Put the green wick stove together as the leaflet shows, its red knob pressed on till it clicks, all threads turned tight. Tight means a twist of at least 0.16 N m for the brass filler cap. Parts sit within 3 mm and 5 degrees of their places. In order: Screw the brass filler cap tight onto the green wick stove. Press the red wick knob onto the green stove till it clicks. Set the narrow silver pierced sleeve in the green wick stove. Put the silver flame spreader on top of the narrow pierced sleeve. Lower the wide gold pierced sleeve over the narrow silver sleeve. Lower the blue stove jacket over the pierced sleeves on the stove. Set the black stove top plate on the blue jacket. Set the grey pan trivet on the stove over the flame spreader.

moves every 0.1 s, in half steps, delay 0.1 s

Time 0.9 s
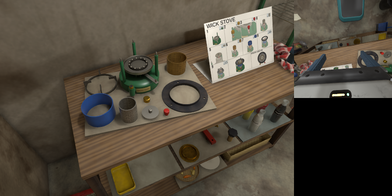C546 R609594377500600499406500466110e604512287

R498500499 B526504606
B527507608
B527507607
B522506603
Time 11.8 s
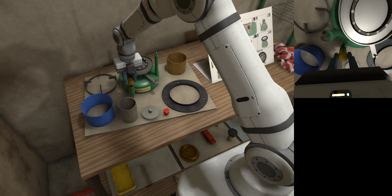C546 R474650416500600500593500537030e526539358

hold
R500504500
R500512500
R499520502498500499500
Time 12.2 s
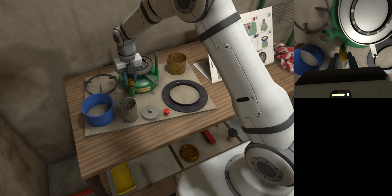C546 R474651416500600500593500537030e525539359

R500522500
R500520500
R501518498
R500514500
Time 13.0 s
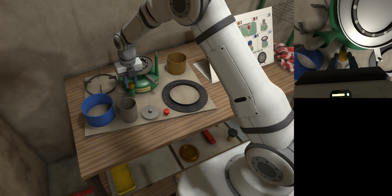C546 R474656416500600500595500532030e524541360

R500504500500588500500
R500504500500604500500
R500504500500612500500
R500504500500614500500
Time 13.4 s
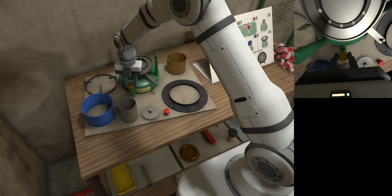C546 R474656416500600500594500466030e524541360

R500504500499614502500
R500504500499614502500
R500504500499614502500
R500504500500614500500
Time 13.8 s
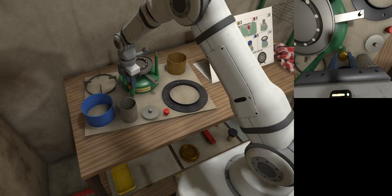C546 R474656416500600500551500414030e524541360

R500504500500614500500
R499504502500614500500
R499504502500614500500
R499504502502614501500
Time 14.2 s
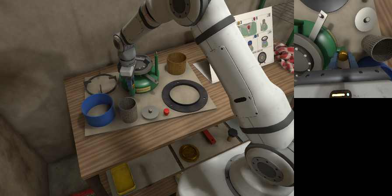C546 R474656416501600500466500406030e524542360

R499504502502614501500
R499504502500614503500
R499504502499614502500
R499504502500614500500
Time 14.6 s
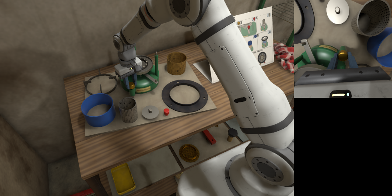C546 R474656416500600500414500449030e524542360

R499504502500616500500
R499504502502616501500
R499504502502614501500
R500504503502614501500
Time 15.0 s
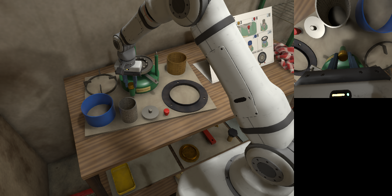C546 R474656416501600500406501534030e524542360

R500504503500614503500
R500504503500614503500
R502504501502614501500
R502504501502612501500
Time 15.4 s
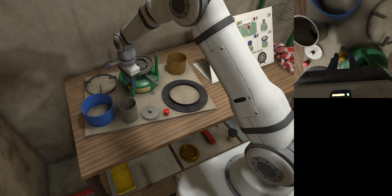C546 R474657416501600499449501586030e524542360

R502504501502600501500
R502504501500580500500
R502504501500548500500
hold
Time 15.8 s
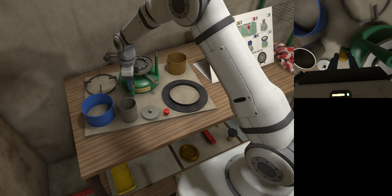C546 R474657416501600499511501599030e524542361

hold
hold
R500500500
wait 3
R500500500500500500511
hold
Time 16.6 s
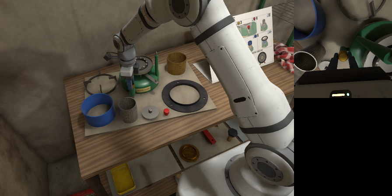C546 R474657416501600499513501599032e524542360

hold
hold
R500500500500490500500
R500502500500464500500
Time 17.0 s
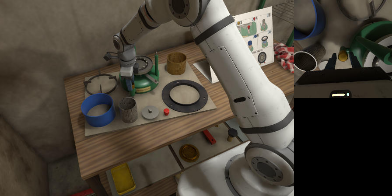C546 R474657416501600499511501599041e524542361

R500502500500434500500
R500500500500408500500
R500500500500394500500
R500500500500388500500
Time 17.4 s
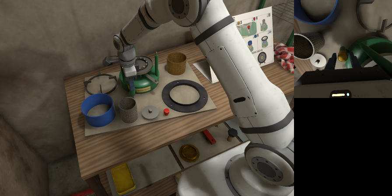C546 R474657416501600499455501589041e523542361

R501500498500386500500
R501500498500386500500
R500498500500388500500
R500498500500388500500
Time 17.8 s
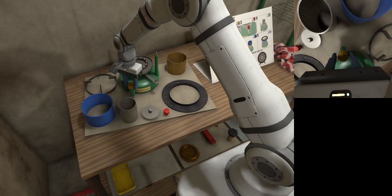C546 R474657416501600499405501531041e524542361

R500498500500386500500
R500500500500386500500
R500500500500386500500
R500500500501386498500
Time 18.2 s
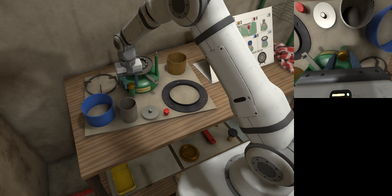C546 R474657416500600499407500463041e524542361

R500498500501386498500
R500498500500386500500
R502500501500388500500
R502500501500388500500
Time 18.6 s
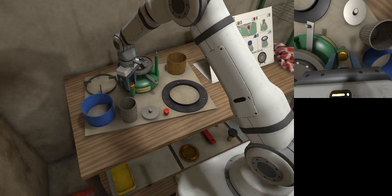C546 R474657416500600500470500404041e524542361

R500500500500386500500
R498498499500386500500
R500500500500386500500
R501498498500386500500
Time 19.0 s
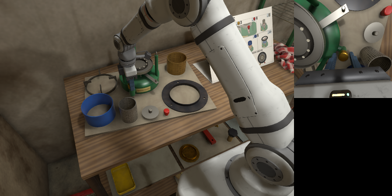C546 R474657416500600499547499412041e524542361

R501500498500386500500
R500500500500388500500
R500500500501392498500
R500498500501406498500
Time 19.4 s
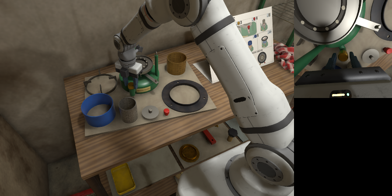C546 R474657416501600499596499470041e524542361

R501498498500430500500
R500498500500464500500
R500500500500488500500
hold
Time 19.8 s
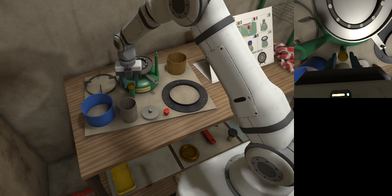C546 R474657416501600500600499502041e524542360

R500500500500500500493
hold
R500500500500500500493
R501500498500500500493
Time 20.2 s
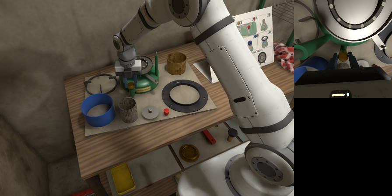C546 R474657416501600500600499502033e524542361

hold
R500500500500500500493
hold
R500500500500500500493
R500500500500512500504
R500500500499538502500
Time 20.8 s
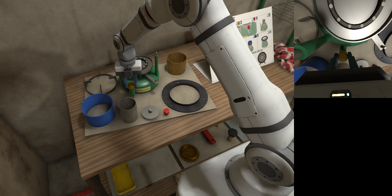C546 R474657416501600499600499502030e524542361

R500500500500566503500
R500500500502592501500
R500500500502606501500
R500500500499612502500
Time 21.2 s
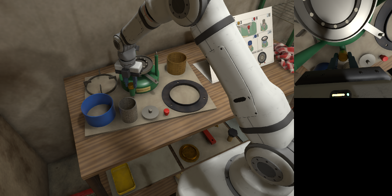C546 R474657416501600500589499454030e524542360

R500500500500614503500
R498500499502614501500
R500500500500614500500
R500500500502614501500
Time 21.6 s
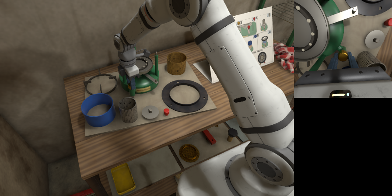C546 R474657416501600499530499405030e524542361

R499500502502614501500
R499500502500614500500
R499500502502614501500
R499500502502612501500
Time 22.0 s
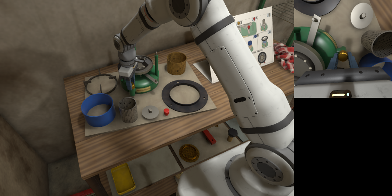C546 R474657416501600499453500412030e524542361

R499500502502612501500
R499500502500614500500
R499500502502614501500
R499500502502614501500
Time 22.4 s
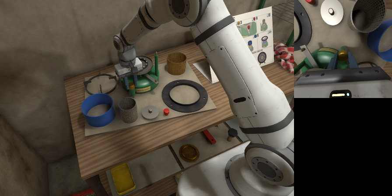C546 R474657416501600499404501472030e523542360

R499500502502614501500
R499500502500614500500
R499500502502614501500
R500500503502614501500
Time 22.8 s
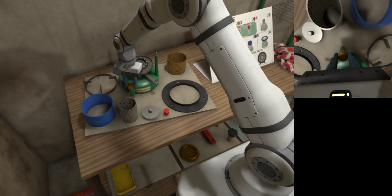C546 R474657416501600499412501548030e523542361

R502500501502614501500
R502500501502612501500
R502500501502608501500
R502500501502594501500
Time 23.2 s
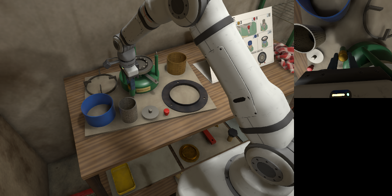C546 R474657416501600499472501596030e523542361

R502500501502570501500
R500500500502538501500
hold
hold
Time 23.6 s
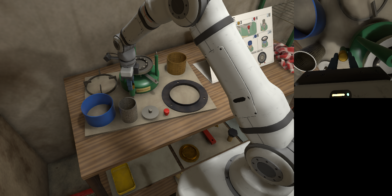C546 R474657416501600499513501599030e523542361

R500500500500500500511
hold
hold
hold
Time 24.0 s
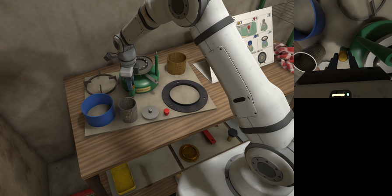C546 R474657416501600499514501599035e523542361

R500500500502498501500
R500500500502476501500
R500498500500448500500
R500498500500418500500
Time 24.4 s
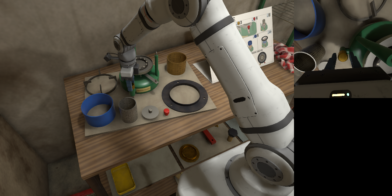C546 R474657416500600500503500600041e523542361

R500500500500400500500
R501500498501390498500
R500500500501386498500
R500498500500386500500
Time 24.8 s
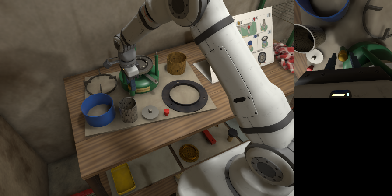C546 R474657416501600500438500579041e523542360

R502498501500386500500
R502498501500388500500
R500500500501386498500
R500500500501386498500
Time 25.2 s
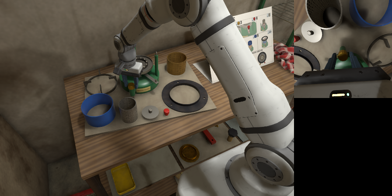C546 R474657416500600500401500512041e524542361

R500500497498386499500
R501500498498388499500
R500500500500388500500
R500500500500386500500
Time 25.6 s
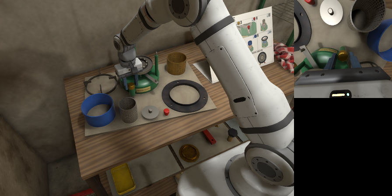C546 R474657416500600499422500438041e524542361

R500498500500386500500
R500500500501386498500
R500500500501386498500
R500500500500386500500
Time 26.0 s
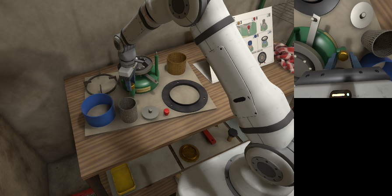C546 R474657416501600500490500401041e523542361

R500498500500386500500
R500500500500388500500
R498500499500388500500
R500500500500386500500
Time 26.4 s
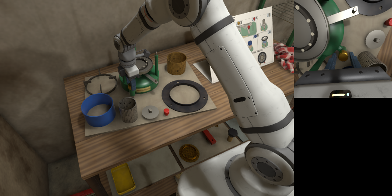C546 R474657416500600500563499423041e523542361

R502498501500386500500
R501498498500398500500
R500500500500416500500
R500500500500448500500
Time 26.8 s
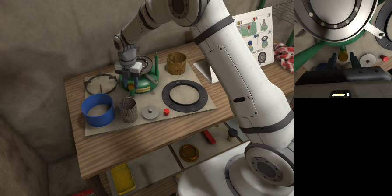C546 R474657416500600499599500486041e524542361

R500500500500478500500
hold
R501500498500500500493
hold
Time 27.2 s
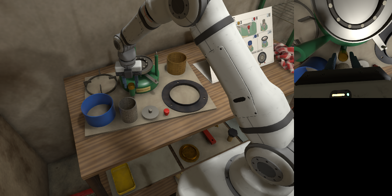C546 R474657416500600499600500502041e523542361

hold
R500498500500500500493
hold
R500498500500500500493
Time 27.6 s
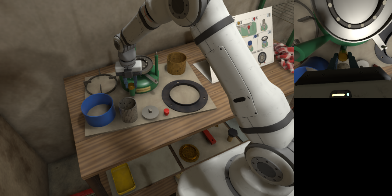C546 R474657416501600499600500502031e523542361

hold
R500498500500500500493
R500498500502502501504
R500500500502522501500
R500500500500548500500
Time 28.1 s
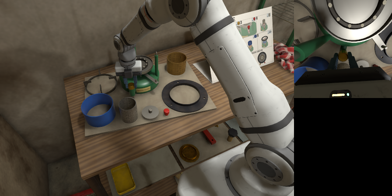C546 R474657416500600500600500501030e524542361

R500500500500576500500
R500500500500596500500
R500500500500606500500
R500500500500608500500
